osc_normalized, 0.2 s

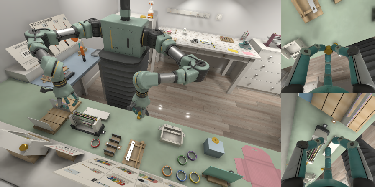R 536 -141 157, 1 -1 -100, -100 0 -1, 26, tips 0 -21 147, 18 10 146, -19 10 147. L 449 254 144, 1 0 -100, 11 -99 0, 20, tips 0 19 146, 14 -9 147, -15 -9 146. Base. Camera 911 360 742, -71 -17 -68, -29 95 6

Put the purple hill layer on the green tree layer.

[-0.074, -0.298, 0.002, 0.003, 0.000, 0.009, 0.63, 0.000, 0.000, 0.000, 0.000, 0.000, 0.000, 0.000, 0.000, 0.000, 0.000, -0.002, 0.000, 0.000, 0.000, 0.000, 0.93, 0.000, 0.000, 0.000, 0.000, 0.000, 0.000, 0.000, 0.000, 0.000, 0.000, 0.000, 0.000]
